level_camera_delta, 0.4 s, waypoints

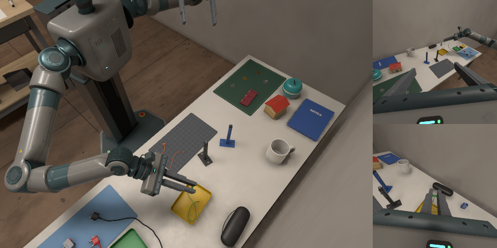R -14 794 273, 84 53 -14, -17 0 -99, 14. L 32 610 945, 9 47 -88, -95 -24 -22, 128. Camera 988, -3 83 56, 100 4 0

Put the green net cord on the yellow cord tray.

R500606501499498496496 L501500501
